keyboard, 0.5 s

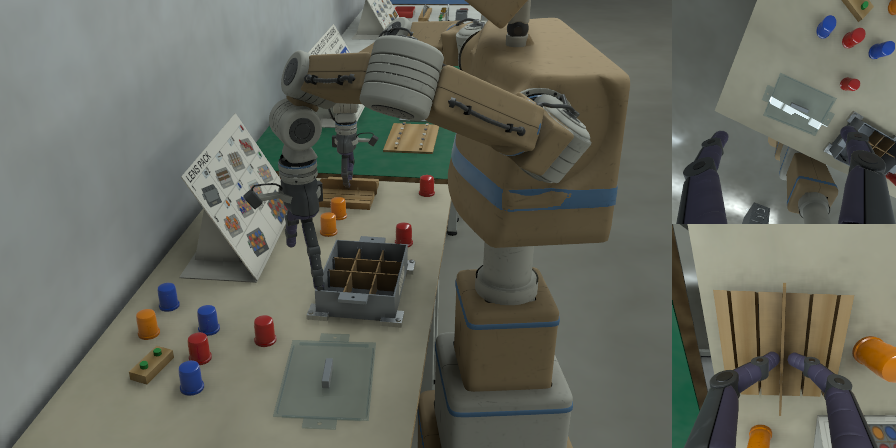R 0 885 1963, 0 100 0, -21 0 -98, 9, tips 0 -13 146, 0 12 147. L -77 626 1081, 0 100 0, -34 0 94, 126, tips 0 75 146, 0 -74 147. Base. Camera 933, -2 46 89, 100 4 0

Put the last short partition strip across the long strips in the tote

R> f1 s1 x1
